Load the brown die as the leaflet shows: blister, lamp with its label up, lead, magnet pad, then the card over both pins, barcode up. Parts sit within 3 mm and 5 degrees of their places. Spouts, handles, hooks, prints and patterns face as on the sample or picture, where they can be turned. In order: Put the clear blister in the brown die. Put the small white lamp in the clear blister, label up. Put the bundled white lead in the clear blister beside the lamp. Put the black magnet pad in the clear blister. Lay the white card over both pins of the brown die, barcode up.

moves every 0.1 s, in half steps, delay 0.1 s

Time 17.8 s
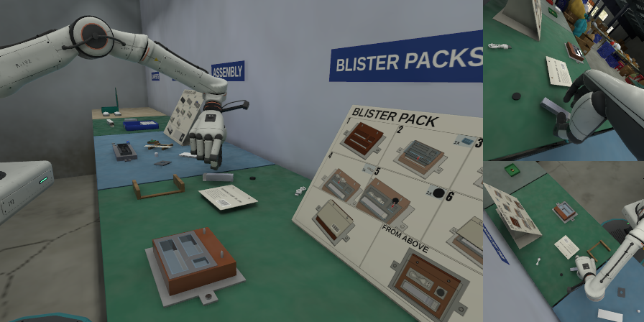C516 R479572482499600494493494400016t524540655i525594656m509562606r486557594l470555584e400475460

R502510487
R504520486
R501528491
R499526496
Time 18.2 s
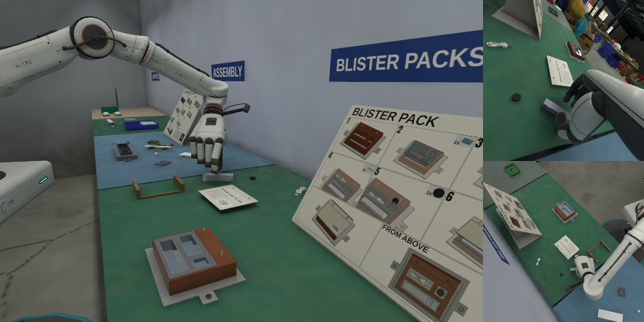C516 R480577480499600494493494400016t524540655i525594656m509562606r486557594l470555584e401476459

R499516498
R499508498
hold
hold
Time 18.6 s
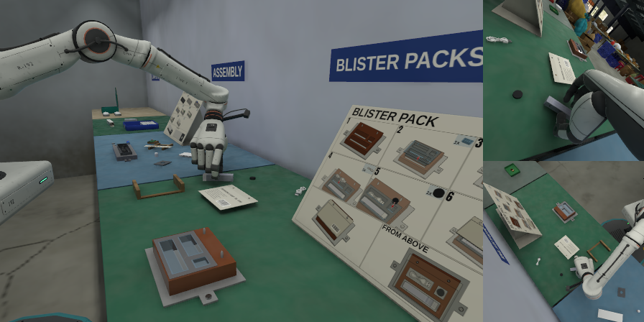C516 R480580480499600494493494400016t524540655i525594656m509562606r486557594l470555584e401477460

R497496499
hold
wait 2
R498498501
hold
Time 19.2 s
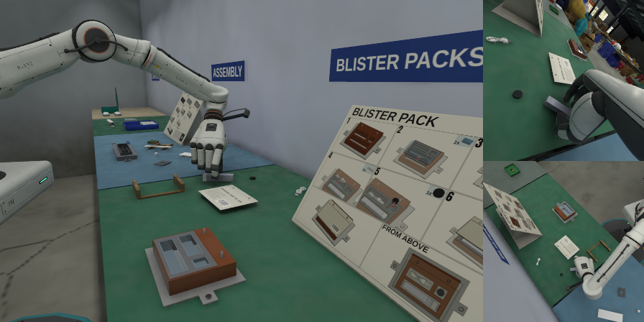C516 R480580480499600494493494400016t524540655i525594656m509562606r486557594l470555584e401477460

hold
hold
Rt500507500i500495500
hold
Ri500495500
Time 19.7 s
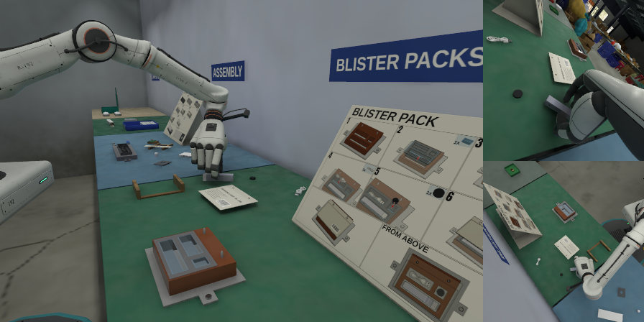C516 R480580480499600494493494400010t524545655i525590657m509562606r486557594l470555584e401477460

Rt500502500i501495500
Ri501495500
Rt500501500i501495500
Rt500502500i500495500
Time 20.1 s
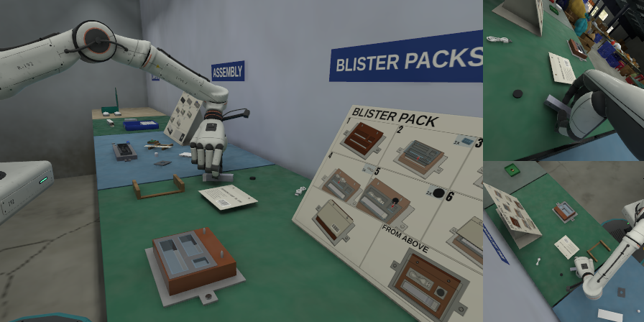C516 R480580480499600494493494400005t525547655i526585657m509561606r486557594l470555584e401477460

Rt500499500i500499500
Rt500501499i500498499m500500498r500500498l501500498
Rm500500496r500500496l501501497
Rt500503499i500497499m500499495r500500496l501501496
Rm500500495r500500496l500501497
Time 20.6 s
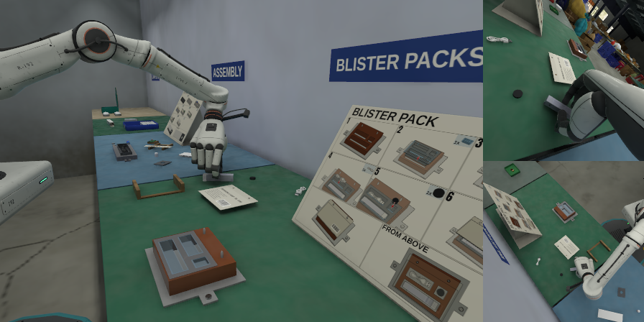C516 R480580480499600494493494400005t524547654i526584657m509561602r486557590l470556581e401477460

Rm500500496r500501497l500501497
Rm500501497r500501497
Rm500501498
R499490496502500499500
R499474492502498499500
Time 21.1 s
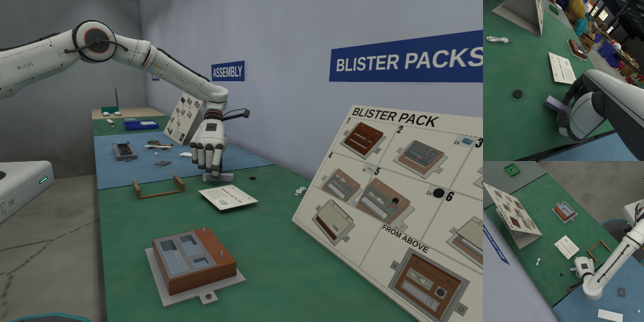C516 R480580480499600494493494400005t524547655i525584657m509562597r486558587l470557578e401477460

R503454478505490503500
R508438460508480506500
R513432443511474507500
R515438434514470510500
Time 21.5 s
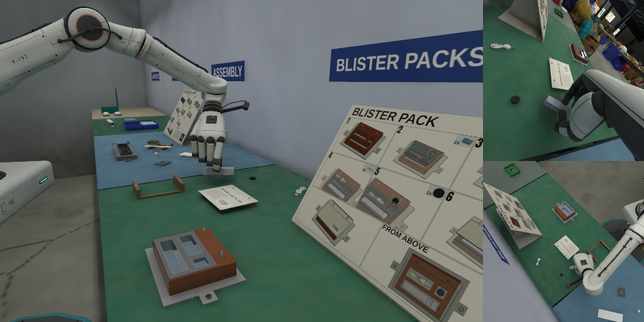C516 R482569475497600499504499400005t524547655i525584657m509562597r486558587l470557578e397464452

R515448428514466510500
R515454428511466509500
R510458427511466507500
R510462425511464507500
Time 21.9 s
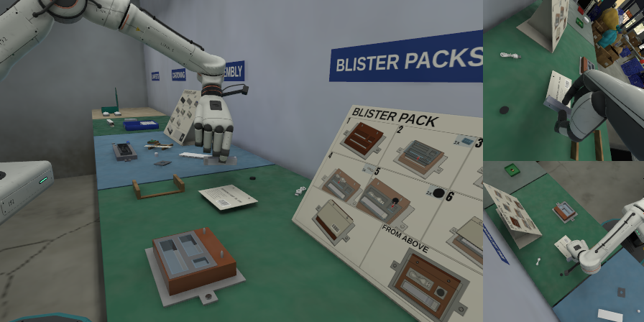C516 R484559460489599508529511405005t524547655i525584657m509562597r486558587l470557578e392450439

R507468424508464506500
R505472425508464504500
R503474423509464501500
R502476420509464501500
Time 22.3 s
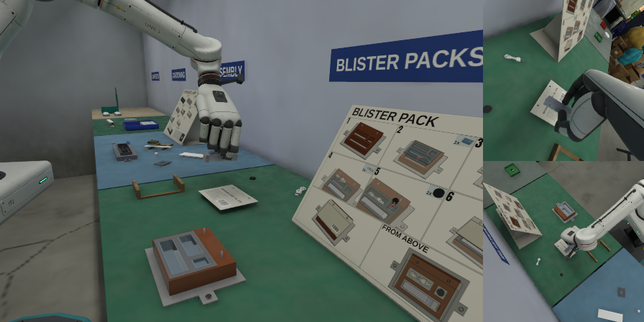C516 R485553445481598511553519417005t524547655i525584657m509562597r486558587l470557578e385441428

R499480418508464499500
R499484418508464499500
R497486419508462499500
R495492420506464498500
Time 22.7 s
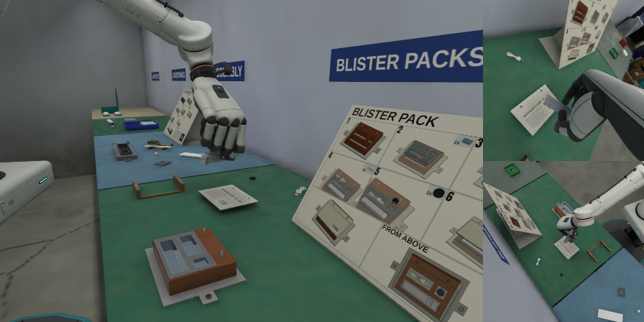C516 R485549427477597512574525437005t524547655i525584657m509562597r486558587l470557578e379436418

R491496421503464497500
R489500421501464496500
R489504421500462494500
R486510425500462494500
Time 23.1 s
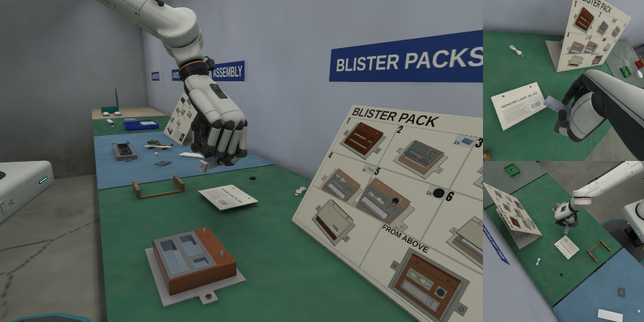C516 R484549410476597508589525461005t524547655i525584657m509562597r486558587l470557578e374433411

R484514425499464492500
R483516428501464489500
R482518432500466487500
R482518437500470487500
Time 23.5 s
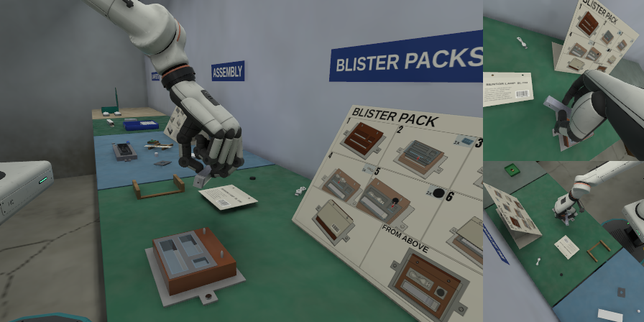C516 R481553394481598502597519488005t524547655i525584657m509562597r486558587l470557578e371432405

R482518445499472490500
R484518449499474490500
R484518450501474489500
R482520449503474489500
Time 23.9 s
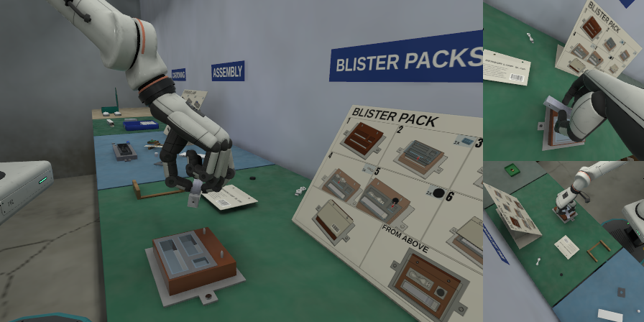C516 R478557382489599498599511508005t524547655i525584657m509562597r486558587l470557578e371432400

R482522449503474489500
R483522447503474491500
R484524444503472491500
R483528440505470488500
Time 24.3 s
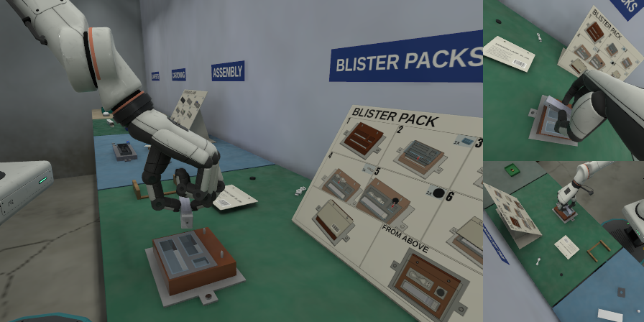C516 R475562371497600499596503528005t524547655i525584657m509562597r486558587l470557578e373435392

R485528446505472488500
R488524462504480492500
R491516480501488496500
R496508493499496498500
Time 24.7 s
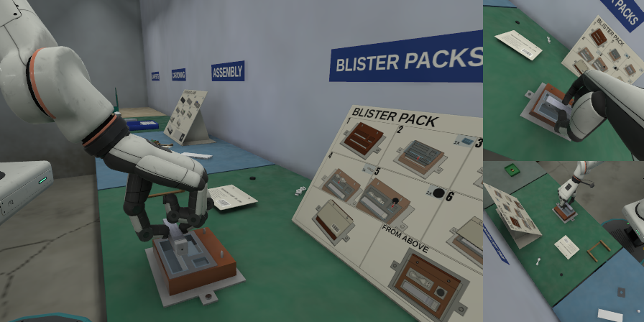C516 R473568361504600503589495545005t524547655i525584657m509562597r486558587l470557578e377439384

hold
hold
hold
hold
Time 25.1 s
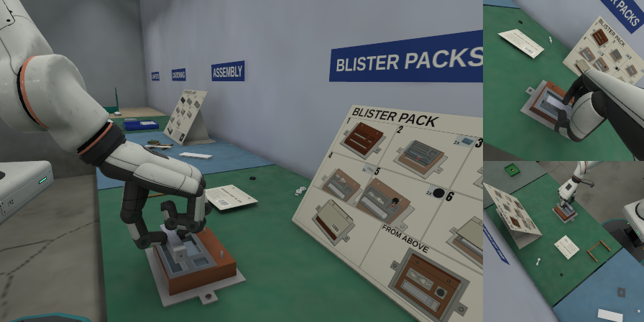C516 R473568360505600502589495545005t524547655i525584657m509562597r486558587l470557578e377439384

hold
R499498503
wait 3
R496506501503502501500
R494516502503504503500
R494518500
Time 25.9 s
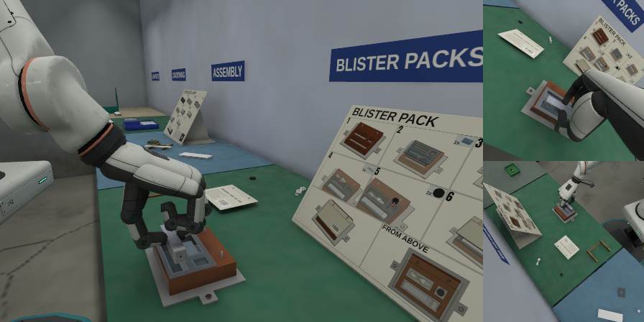C516 R472570361504600504590495544005t524547655i525584657m509562597r486558587l470557578e378440383

R496514501
R498514501
R498514501
hold
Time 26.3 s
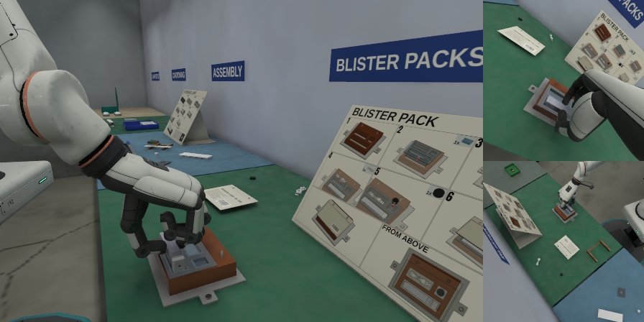C516 R472574361503600504590495544005t524547655i525584657m509562597r486558587l470557578e380441382

hold
hold
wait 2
Rt500501500i500499500
Rt500499500i500501500
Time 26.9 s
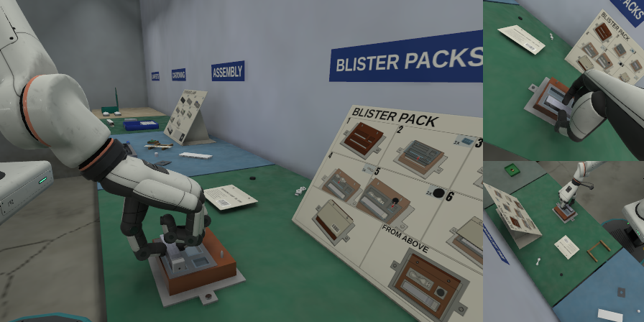C516 R472574361503600504590495544005t524547655i525584657m509562597r486558587l470557578e380441382

Rt500498500
Rt500498500i500502500
Rt500497500i499503500
Rt500497500i499506500m500500503r500500503l500500502
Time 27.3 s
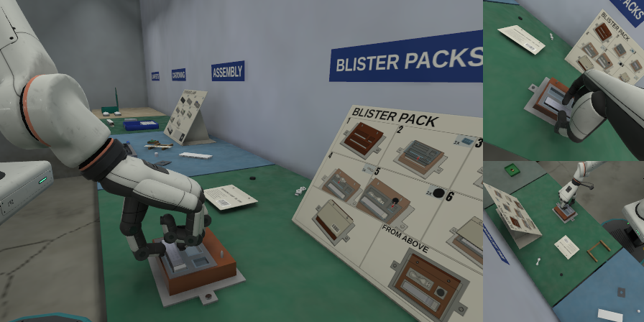C516 R472574361503600504590495544008t524545655i525586657m509562597r486558587l470557578e379441382

hold
Ri500503499m500500503l500500502
Rm500500503r500500503l500500502
Rm500500503l500500502
Rm500500503r500500503l500500502
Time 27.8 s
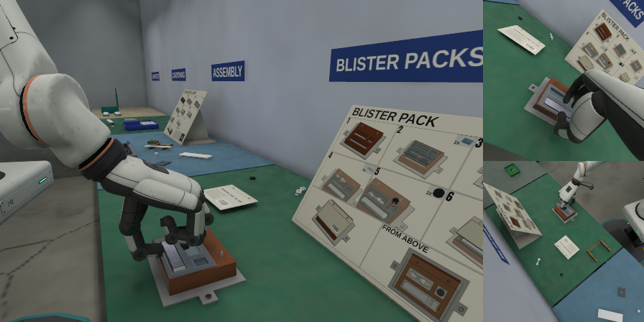C516 R472574361503600504590495544013t524542655i525591656m509562601r486558591l469557581e379441382

Rm500500503r500500503l501499502
hold
Rm500500502
R499496503l500499501
R501484504
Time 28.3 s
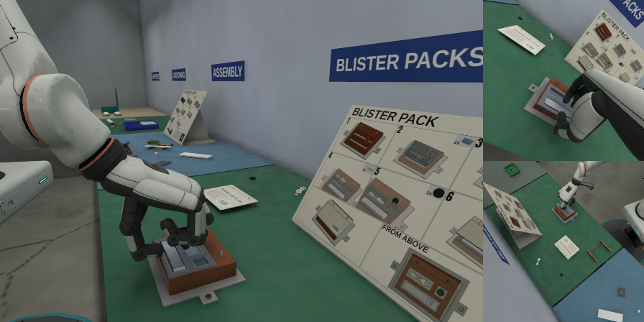C516 R472574361503600504590495544013t524542655i525591656m509562605r486557594l470556584e379441382

R507468510500502500500
R522452531501510504500
R540446552500516506500
R556450570499520509500l501500500
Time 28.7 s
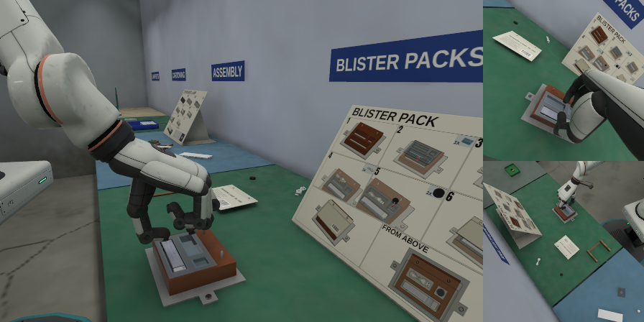C516 R477565367501600504593498538013t524542655i525591656m509562605r486557594l469555585e377438388

R562464581499524509500
R565476586502526506500
R566480588503526503500
R564488587503526503500
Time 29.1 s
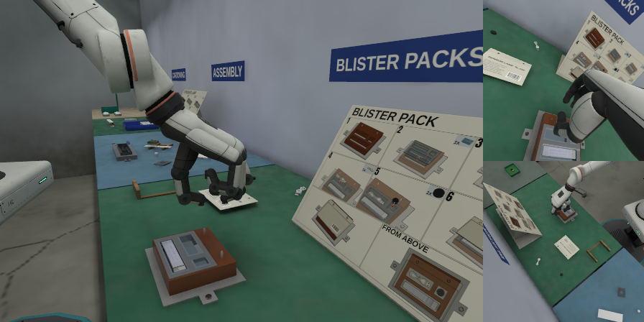C516 R491559384495600505598504520013t524542655i525591656m509562605r486557594l470555585e380438397

R562492589503526501500
R560496588504524501500
R559496586506524498500
R559500586506526498500
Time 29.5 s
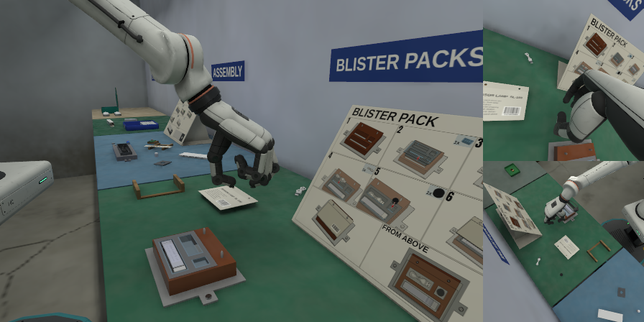C516 R505558403494599509600506501013t524542655i525591656m509562605r486557594l470555585e387441404

R559500584503524497500
R557502587503524497500
R557506587505526496500
R555512585505526496500
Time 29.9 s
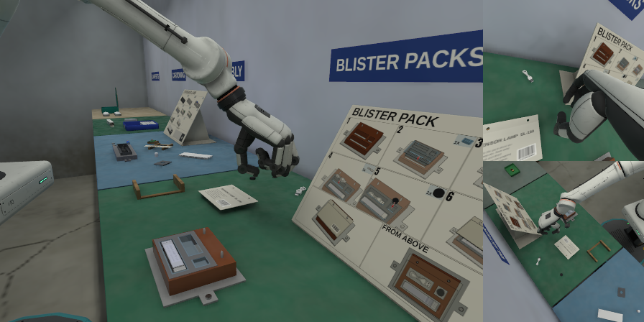C516 R518559422497599513598505483013t524542655i525591656m509562605r486557594l470555585e395446412

R555516585504526494500
R555524587502528493500
R553532586501528491500
R547544580501526491500
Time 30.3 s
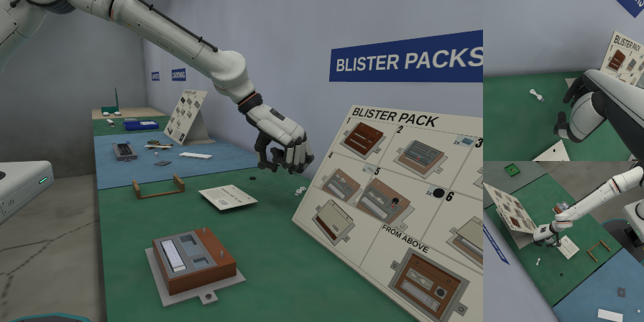C516 R531564441503599515593502463013t524542655i525591656m509562605r486557594l470555585e404456423

R540552571501526489500
R529550552499520490500
R516538531499512492500
R506522511
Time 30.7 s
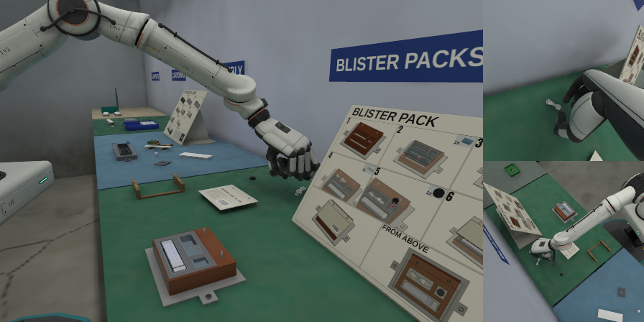C516 R538574453511599513587497451013t524542655i525591656m509562605r486557594l470555585e410467431

hold
hold
hold
hold
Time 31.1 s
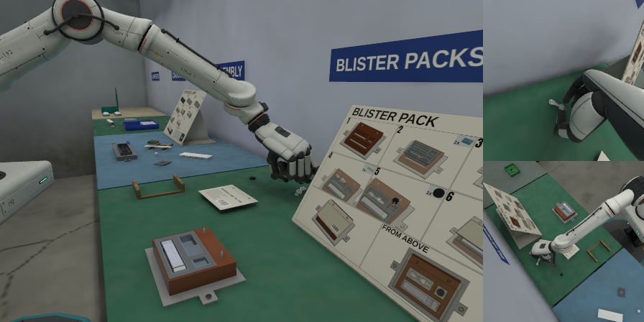C516 R538575453512598513587497450013t524542655i525591656m509562605r486557594l470555585e410468432

hold
R501498496
hold
R499498496
hold
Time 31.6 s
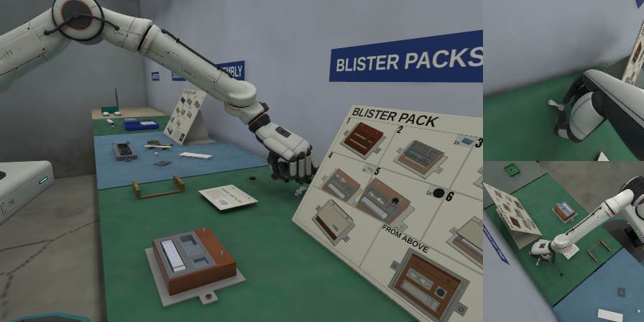C516 R539575453512598513587497450013t524542655i525591656m509562605r486557594l470555585e410468431

hold
R508502493
R515510487
R516522484
R511528490500502500500
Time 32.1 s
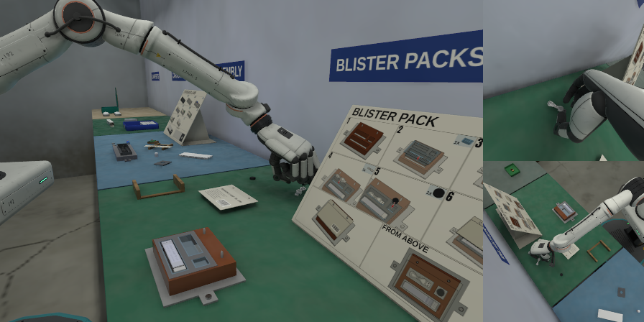C516 R541577451511598513587497450013t524542655i525591656m509562605r486557594l470555585e412471431

R504528494
R501520497
R499510498
hold
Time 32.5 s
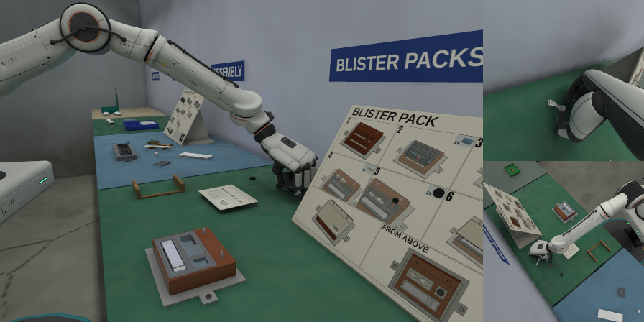C516 R542583450511598513586497450013t524542655i525591656m509562605r486557594l470555585e414475431

hold
R497500499
R497502499
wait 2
Rt500504500i500495500
hold
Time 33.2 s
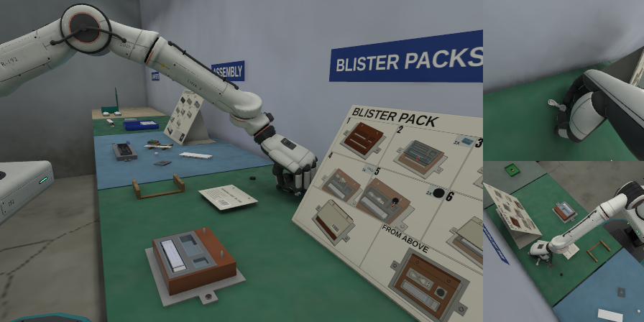C516 R542583450511598513586497450012t524543654i525590656m509562605r486557594l470555585e414475431

hold
Rt500502500i501495500
Rt500502501i501495500
Ri501495500
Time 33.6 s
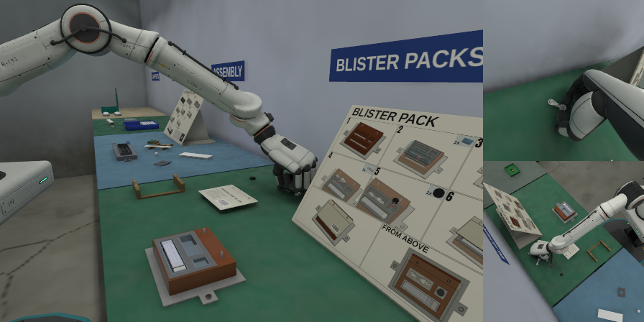C516 R542583450511598513586497450005t524547654i526584657m509562605r486557594l470555585e414475431

Rt500503501i500495500
Rt500500499i500499499m500500499r500500499
Rm500500497r500500497l500500498
Rm500500496r500500496l500501497
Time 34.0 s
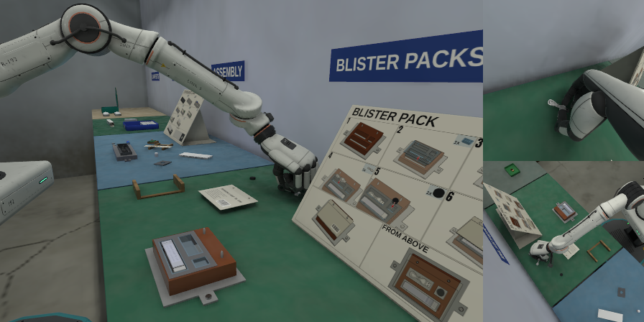C516 R542583450511598513586497450004t525547654i526582657m509562604r486557593l470555584e414475431

Rt500501501i500498500m500500496r500500496
hold
hold
R497488497500498500500t500501500l500500499
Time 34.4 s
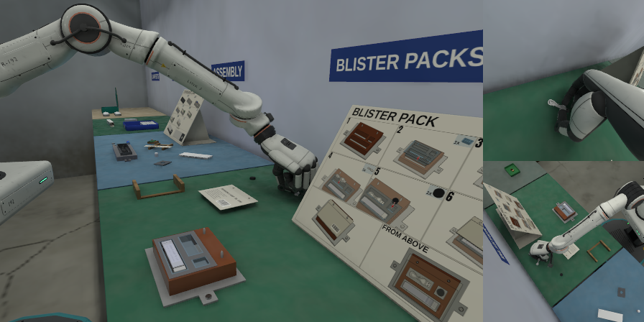C516 R542583450511598513586497450003t525547654i526582657m509562600r486557590l470556582e414475431

R491472492500496500500
R479450480501490502500
R462436466500484506500
R449434451499476509500
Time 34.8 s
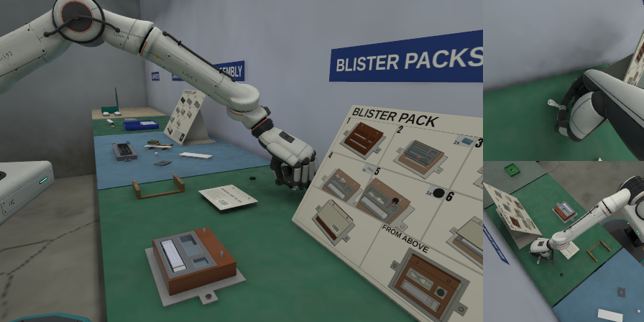C516 R538574446509599514590498456004t525547655i526582657m509562600r486557589l469556581e410465427

R439442442499472509500
R434452431497470509500
R434460425494470508500
R436470420494470506500
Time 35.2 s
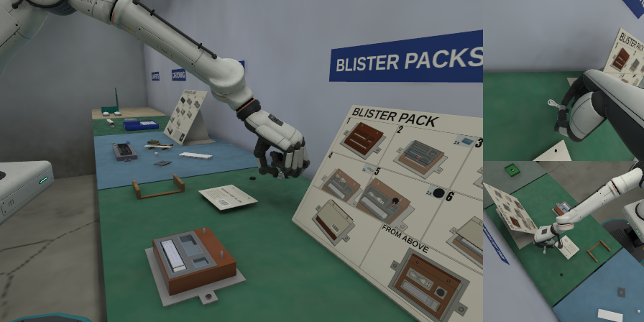C516 R524564433501599511597502476004t525547655i526582657m509562600r486557589l469556581e399451418

R437476415494470506500
R441482414491470505500
R442484411490472503500
R442488411492474501500
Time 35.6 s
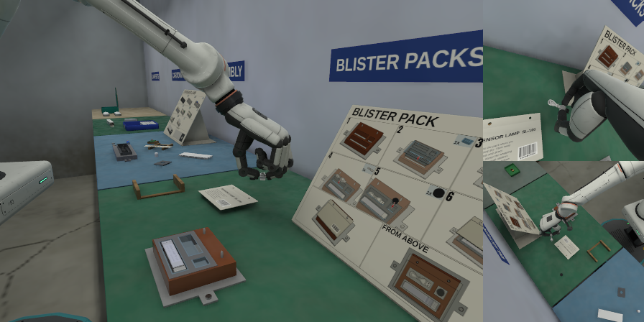C516 R511560414497600505600503497004t525547655i526582657m509562600r486557589l469556581e390443409

R445492413492474501500
R445494413491474499500
R445496413491474499500
R445498413491474499500
